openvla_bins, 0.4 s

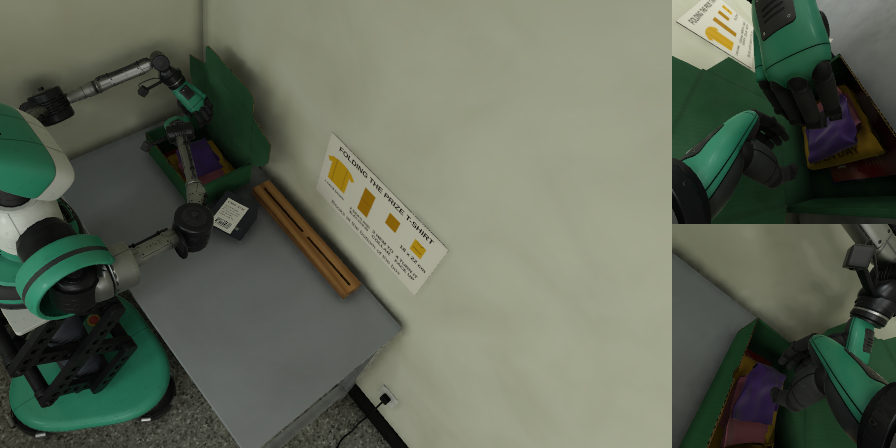R -496 -258 1701, -1 39 92, -46 -82 34, 37, tips 15 21 124, 21 73 126, 4 73 125, -13 73 122, -27 75 109. L -461 -342 1757, -5 39 92, -81 -55 19, 38, tips 15 -20 124, 21 -73 125, 4 -74 125, -12 -74 122, -27 -76 109. Base. Camera 1534, 19 -53 -82

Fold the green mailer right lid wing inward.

141 144 107 121 137 160 124 128 124 128 128 132 128 128 132 128 128 132 128 128 132 128 127 124 120 126 119 111 126 129 131 128 128 126 128 128 126 128 128 124 128 128 126 128 128 128 128
